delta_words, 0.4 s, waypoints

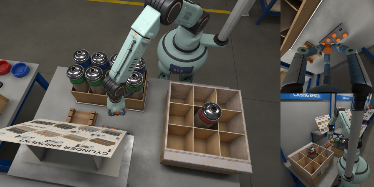R -123 861 350, -6 100 -5, 10 -4 -99, 20, tips 0 -17 145, 16 9 146, -16 9 146. Base. Camera 1083, 0 88 47, 100 0 0

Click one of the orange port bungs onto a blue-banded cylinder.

R left 67 up 115 away 94 tipaway 1 close 15t500521488i474485481m527485482
